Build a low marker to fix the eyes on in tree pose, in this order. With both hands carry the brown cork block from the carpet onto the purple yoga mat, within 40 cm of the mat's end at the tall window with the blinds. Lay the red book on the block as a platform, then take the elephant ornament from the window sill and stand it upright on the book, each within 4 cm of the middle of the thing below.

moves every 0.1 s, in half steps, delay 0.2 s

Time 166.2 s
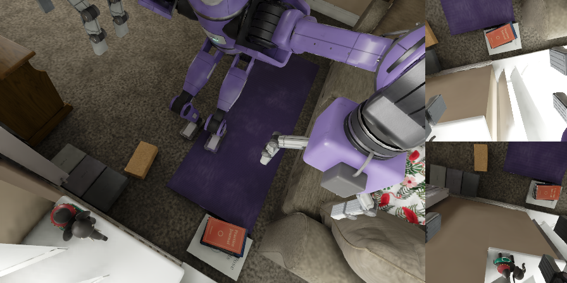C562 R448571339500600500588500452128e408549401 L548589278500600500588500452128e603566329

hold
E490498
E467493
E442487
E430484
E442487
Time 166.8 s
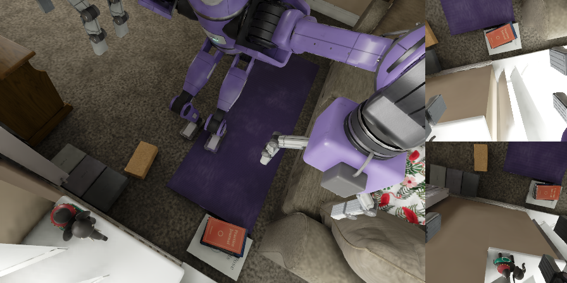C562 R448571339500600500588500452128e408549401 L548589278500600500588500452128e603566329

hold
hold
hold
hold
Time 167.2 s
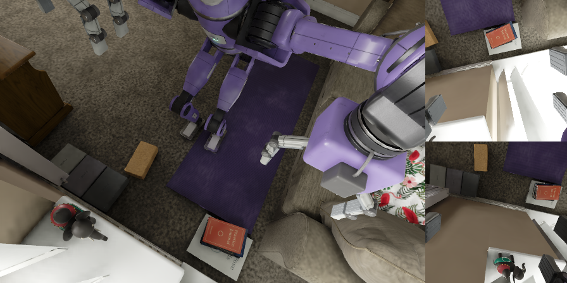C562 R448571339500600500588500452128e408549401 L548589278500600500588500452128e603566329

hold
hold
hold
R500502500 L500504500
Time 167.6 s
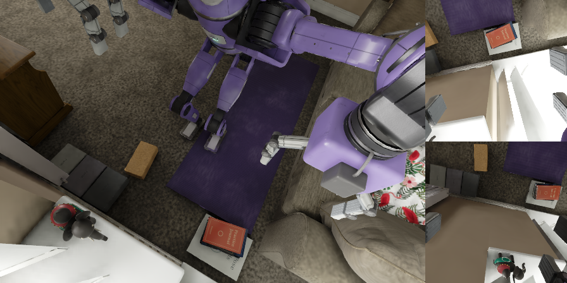C562 R448571339500600500588500452128e408549401 L548589278500600500588500452128e603566329

R499512498e499510498 L499512498e501512497
R499522498e496522496 L498526496e499526494
R498532496e495534494 L496542491502500499500e495538489
R498540496e495540494 L492556488504500498500e491546487
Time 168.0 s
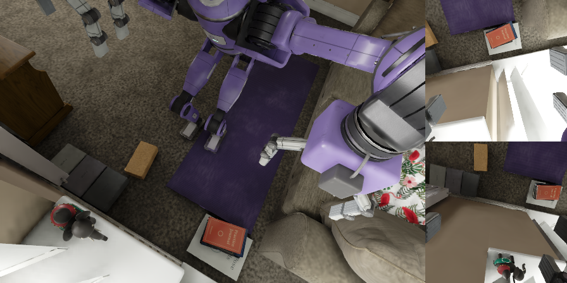C562 R448575338500600500588500452128e408552401 L548593277500600500588500452128e603569329

R499548498502500499500e492546493 L491570487505500497500e491554482
R500554500e488546495 L491582482505500497500e493556481
R499548498e489542496 L492574484505500497500e492552484
R499538498e493540495 L495558489504500498500e492548484
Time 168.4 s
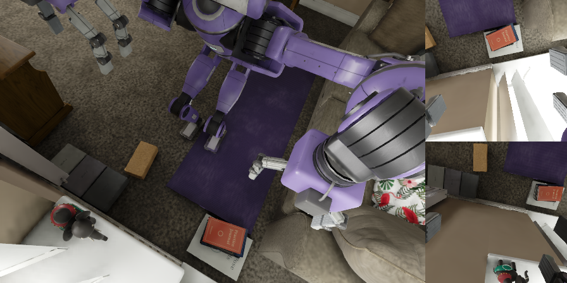C562 R448585338500600501588500452128e406562400 L546608274502600503588500452128e602580325

R500538500e492542493 L493554490504500498500e492548484
R499542498e491544491 L495556489504500498500e492548484
R496546491502500499500e492546488 L494556487504500498500e493548486
R494550487503500496500e492550484 L494556487504500498500e491548487
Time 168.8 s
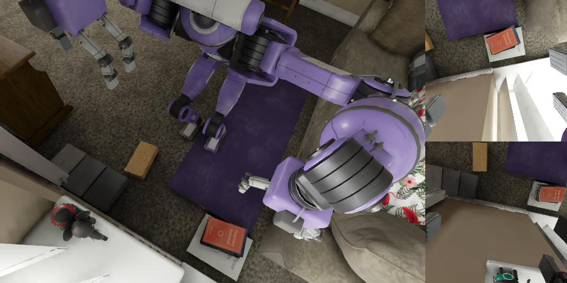C562 R448594338500600501588500452128e404571398 L545621272503600507588500452128e600591321

R492558484504500496500e490556480 L494560487504500498500e490552485
R491562482e490558480 L492564488504500498500e491554482
R492562484504500498500e490556480 L494564487504500498500e491554482
R493558486504500498500e490554480 L494560487504500498500e492552484
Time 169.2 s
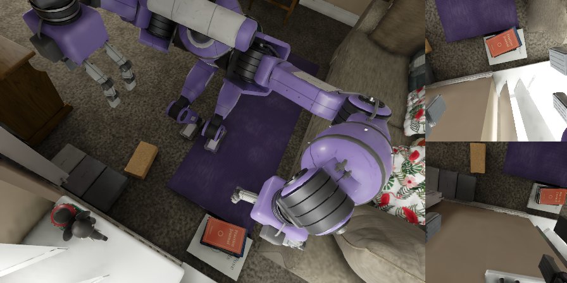C562 R446609334503600503588499452128e402583394 L543637269505599510588500452128e598602318

R491552487504500498500e493550481 L495554489504500498500e490546485
R491554487504500498500e492550484 L493554490e491546487
R494552487e492550484 L495552489502500499500e493548486
R494548487502500499500e493546486 L495548489504500498500e493544486
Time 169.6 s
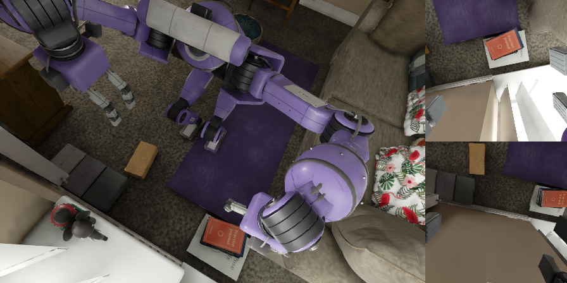C562 R444620331504600506588499452128e400595390 L542648266506599512588500452128e596613315

R496540491e496538487 L496542493e493538490
R496538491502500499500e496538488 L496540493e496538491
R496536493e496536488 L496536493e496538491
R497530495e496532493 L497530495e496532493
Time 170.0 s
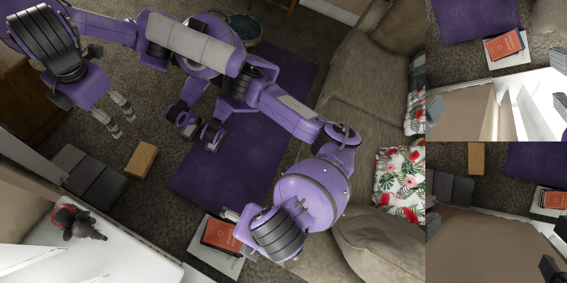C562 R443631328505600507588499452128e398605387 L541659264507599513588500452128e594623312

R496520497e500524496 L499518498e496526496
R500510500e501514497 L500510500e496516497
R500504500 Le498504501
hold
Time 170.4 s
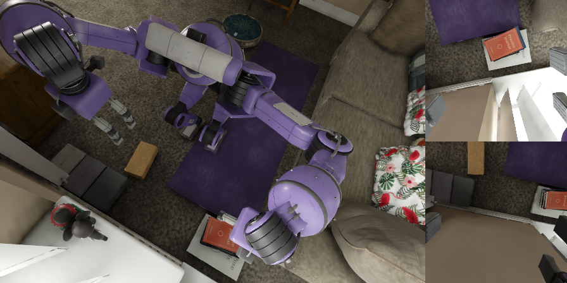C562 R443634328505600507588499452128e398610386 L540663264507599513588500452128e594629311

hold
hold
R500504500 L498504501
R499520507501506497500 L491514509500506500500
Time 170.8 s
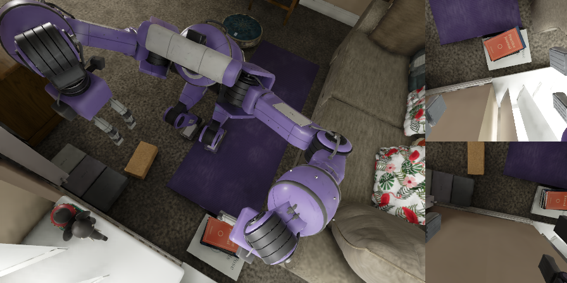C562 R443634328505600507588499452128e398610386 L540663264507599513588500452128e594628311

R498540514502514495500 L481528521500514500500e504518496
R497566521502520490500e459546521 L469546531500524500500e505530493
R497584526500526487500e449560532 L464562540500530500500e507534492
R496594529502530486500e450554547 L458568546500532500500e504522494
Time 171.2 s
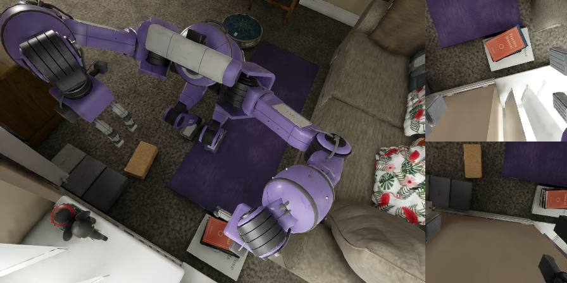C562 R442646331510599507581496442128e393616389 L535671269509599512580500441128e595632310

R498596532502532486500e451558554 L455570549500534500500
R499598534501534484500e453566554 L453570550500536500500
R498600532501534484500e461558560 L453572550502536499500
R499598534501532484500e468544570 L455572549503534501500
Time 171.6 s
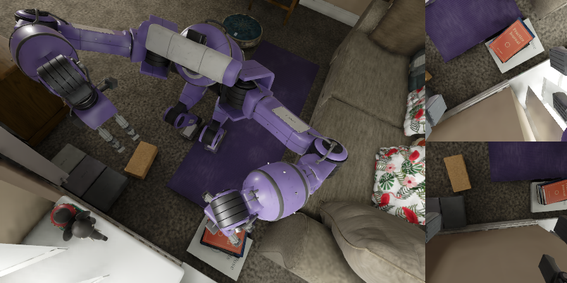C562 R442668339523597503563488423128e382629400 L525687280513599509562499421128e594636309

R499596534501532484500e475538571 L455570549501534502500
R498598532504532485500e478536569 L455570549501534502500
R498598532503532483500e484534571 L454572547500534500500
R498596532501532484500e488526575 L455572549500536500500
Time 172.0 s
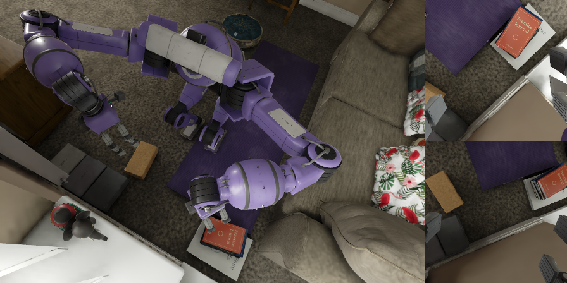C562 R442687345533594499543484411128e376638416 L516701290515599506541499409128e590638305

R498596532501532484500 L455570549501534502500
R498594532501532484500 L455570549501534502500
R496594533501532484500 L454570547500534500500
R496594533501532484500 L455570549500534500500
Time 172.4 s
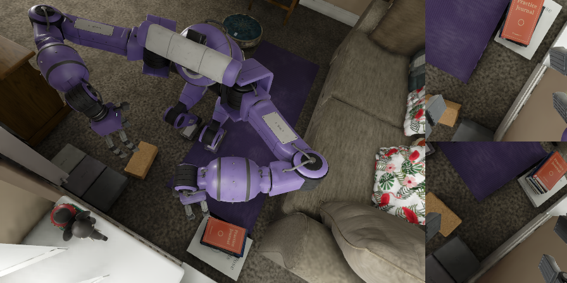C562 R442711353544589489514481403128e374644431 L505719302516599501511499401128e579641299

R496594533501532484500 L455570549501536502500e435526477
R497594535501532484500 L454570547501536502500e431528478
R497592535499532485500 L455570549501534502500e429532479
R495590534499532485500 L455572549501534502500
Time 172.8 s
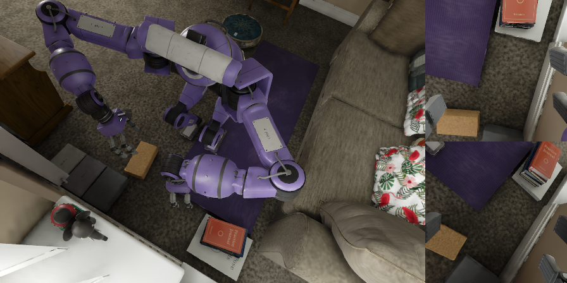C562 R441730360550584479490482402128e374647442 L496733312516599497487499401128e564648294

R495590536499532485500 L455572549500534500500
R495590536499532485500 L453570548500534500500
R497584535500532487500 L456566546499534503500
R497562526500526491500 L467552537499526503500e445532501
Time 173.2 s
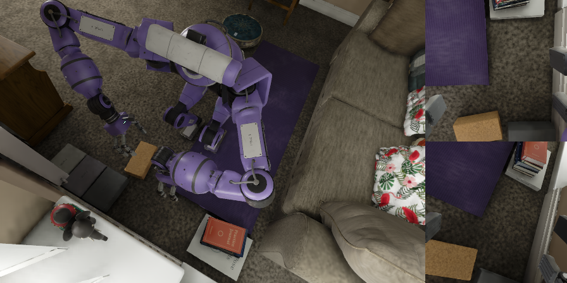C562 R441750368553577466464484408128e375650446 L486749323516599493461500408128e546658291

R498540519500516496500 L478536524500516500500
R498534514501514497500 L482526518500514500500
R496534513501514497500 L483526520501514502500
R498532514500512496500 L483526520501512502500
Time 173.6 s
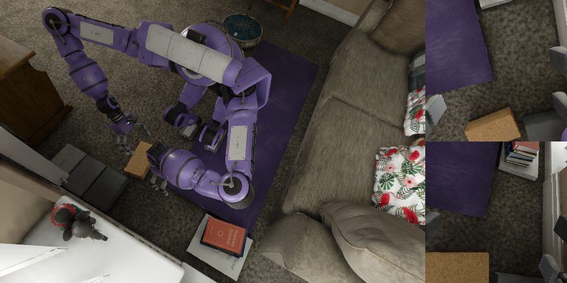C562 R440762373551574457449486415128e374655445 L480758329514599491447499415128e535664292

R502524513500510496500 L487522513500510500500
R502516508499506498500 L491514509500508500500
R499514507500506500500 L493510508500506500500
R498512505501506502500 L493510508500504500500
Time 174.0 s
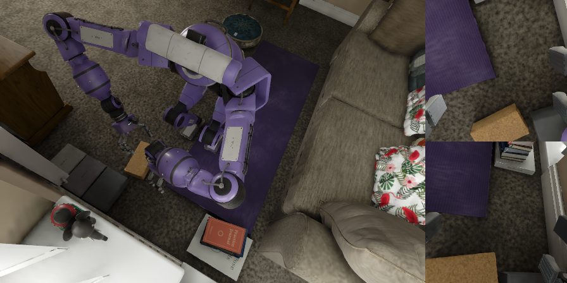C562 R441767375551572453443488419128e373658444 L477763332513599490440500420128e530668292

R501512506501506502500e508536547 L493512508500504500500
R503512505501506502500e509540558 L493512508501506502500
R501514511501508502500e512542559 L493510508500506500500
R498516510501510502500e516550572 L493510508500506500500
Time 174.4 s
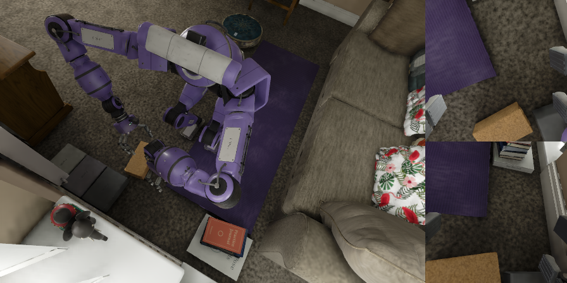C562 R441770376551572452441489420128e374661447 L475765334512599489437500423128e528670293

R494518510499512503500e512536547 L492512506500506500500
R489520510499514503500e512530541 L493512508500506500500
R490520507498514501500e509526536 L493510508
R495518507500510500500e508524525 L493510508500504500500
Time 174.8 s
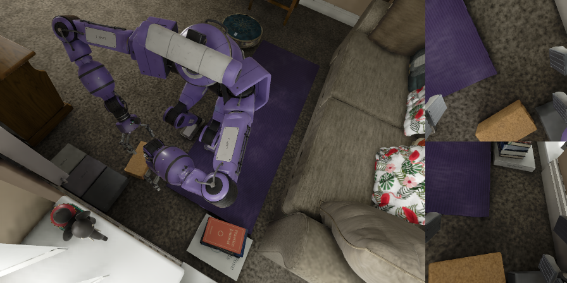C562 R441772378548572450437489423128e375667455 L473768336512599489433500426128e525672294

R499518507500508500500e512530532 L489516510500508500500
R501532515501514497500 L483530520500516500500
R500546522500522496500 L474542529498520501500
R497552526498526496500 L468550534500524500500
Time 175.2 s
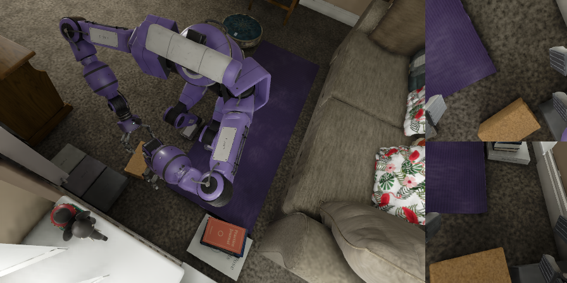C562 R441778380544572446430490429128e378675463 L471772339512599488428500431128e520675296

R499560534498530496500e575588610 L462558541500530500500e445536528
R500570540500534496500e602596619 L459566547501532502500e436542538
R499574543498536496500e620590615 L453568550499534503500
R501572542498536496500e629580597 L453570548498536501500
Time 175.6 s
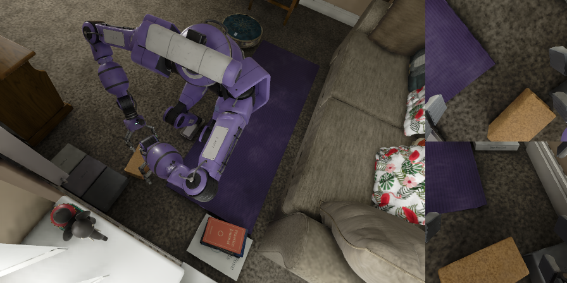C562 R440791387534570437416492446128e394693485 L462785348509599486415500448128e508684302

R504570543498538496500 L455572549500536500500
R503570543496538497500 L455570549501534502500
R502568544496536497500 L455570549501534502500
R502568544496536497500 L453570550501536502500
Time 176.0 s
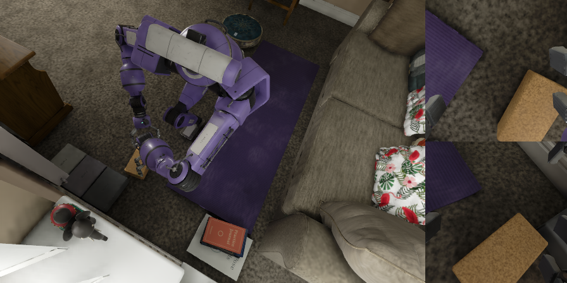C562 R440807397517568428404494472128e421708503 L452801359505599484404500473128e495695314

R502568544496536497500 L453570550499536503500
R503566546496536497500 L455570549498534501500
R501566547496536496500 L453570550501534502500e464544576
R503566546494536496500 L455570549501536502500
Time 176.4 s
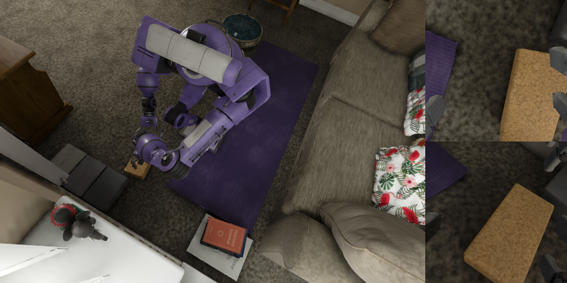C562 R440822407498565424400496500128e442716507 L442817370501598482400501500128e486707330

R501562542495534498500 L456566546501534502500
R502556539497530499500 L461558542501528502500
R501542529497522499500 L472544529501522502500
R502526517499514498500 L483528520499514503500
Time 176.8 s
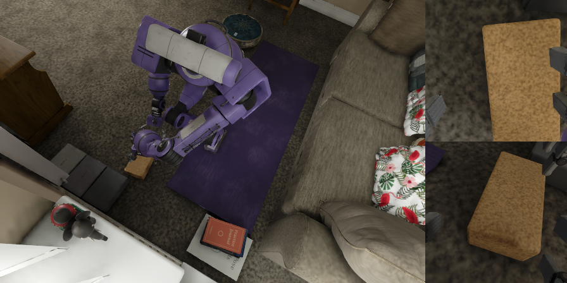C562 R441836417480562424403499525128e455724504 L432832380497599483403501525128e481716347

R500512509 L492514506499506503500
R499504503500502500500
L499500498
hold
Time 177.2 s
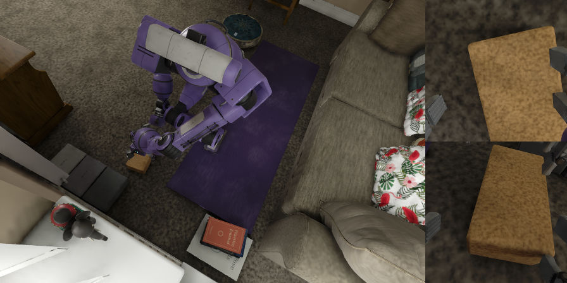C562 R441839420475561425405500532128e458726503 L430836383495598483405500532128e481719353

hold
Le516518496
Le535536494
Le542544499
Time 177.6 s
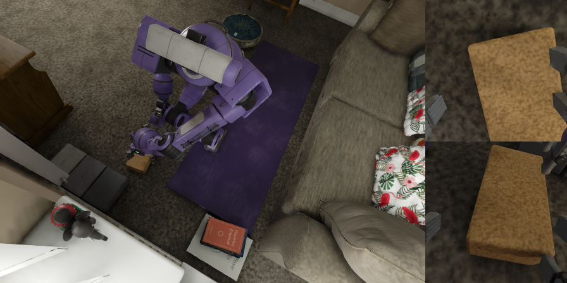C562 R441839420474561425405499532128e459726503 L429836383495598483405500532128e482720352

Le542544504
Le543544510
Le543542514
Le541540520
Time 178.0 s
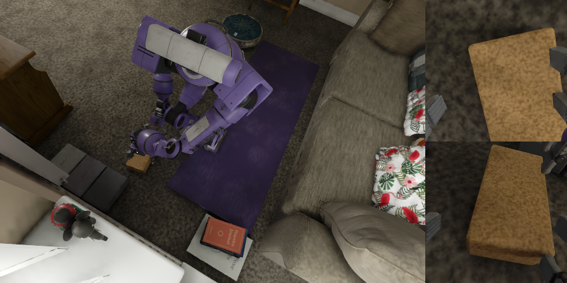C562 R441839420474562426405499532128e459726503 L430836383495599484405500531128e492730353

R500500500 L499500503e537538524
R495498512505500497500 L490494512e519526529
R486496525511500495500 L480490519e495508530
R479500526514500493500 L472496525
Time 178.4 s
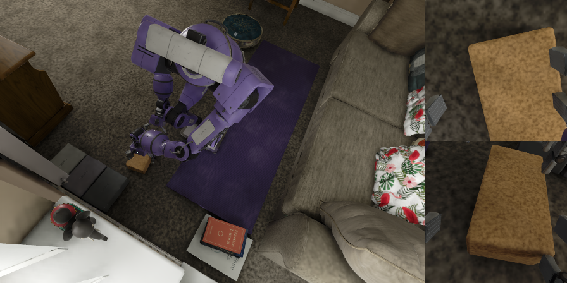C562 R440839421475563427405499532128e459725504 L429835384495599484405500531128e499737358

R478508518515500495500 L472508521500502500500
R481520498510500497500 L480526510
R487530478 L492540497
R488534466 L497548495
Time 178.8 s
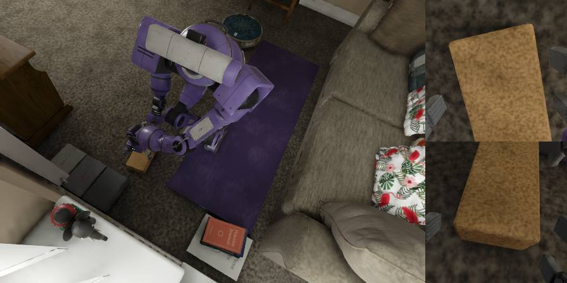C562 R436841424477571433405500532128e458723505 L423837388495599484405501532128e494736366

R490534467 L496546493
R491530473 L499540494
R494522479 L499532494
R496512488
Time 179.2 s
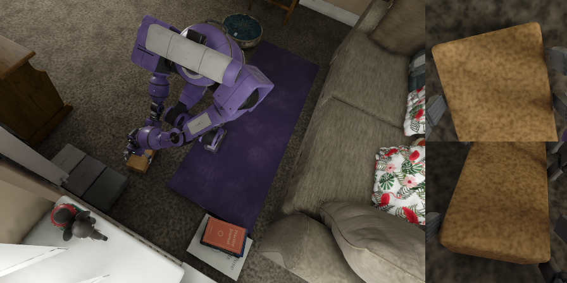C562 R434849417477571433405500532128e455731498 L423847386495599484405501532128e490735377

L498504501
hold
hold
R500500500500500500478 L500500500500500500478
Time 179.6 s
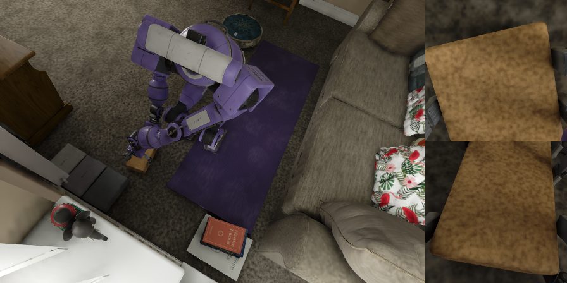C562 R433850416477571433405500532128e455732496 L423850386495599484405500532128e488734381

hold
hold
hold
hold
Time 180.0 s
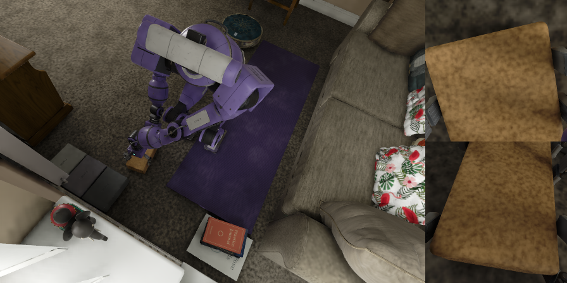C562 R433850416477571433405500532128e455732496 L423849386495599484405500532120e488734381

hold
hold
hold
hold
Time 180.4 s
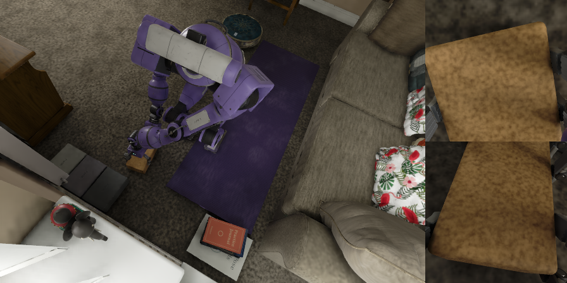C562 R433850416477571433405500532119e455732496 L423849386495599484405500532120e489734381

hold
hold
hold
Re479498499
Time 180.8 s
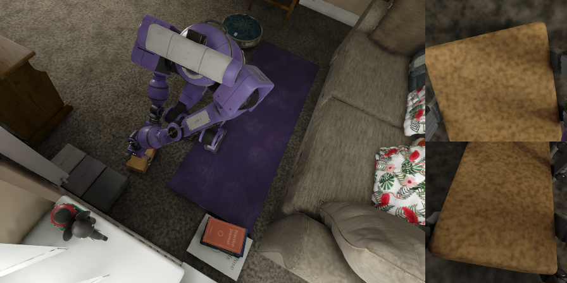C562 R433850416477571433405500532119e455732496 L423849386495599484405500532120e489734381

Re465496497
R499500498e462494496
R499500498499498498500e459496494
Re454496492
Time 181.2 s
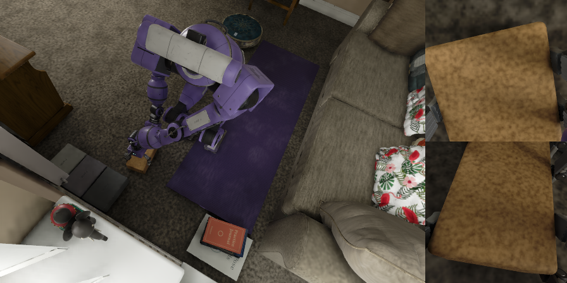C562 R433850416477571433405500533119e451732496 L423849386495599484405500532120e489734381

Re447496488
R501496497e447492488 L502496499
R505480493499496498500e468486503 L508482494498496501500
R511460486500492500500e495478522 L516464488498494501500
